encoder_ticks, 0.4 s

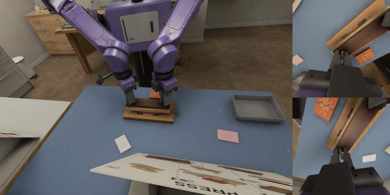R joints 132 10 41 93 -24 -69 -49, 506 -62 82, 0 0 -100, 88 47 0, 17. L joints 132 8 35 86 -17 -69 -2, 539 84 82, 0 0 -100, -88 -47 0, 17. Torso joints 673. Base. Camera 953 61 508, -72 -9 -69, 1 99 -14
3546,2166,2520,3105,1777,1260,1496,17,3549,2133,2445,3032,1858,1266,2020,17,673,0,0,2048

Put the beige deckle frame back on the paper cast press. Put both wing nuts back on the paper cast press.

3608,2087,2429,3107,1897,1326,1848,46,3495,2197,2535,3034,1757,1208,1648,46,672,0,0,2048
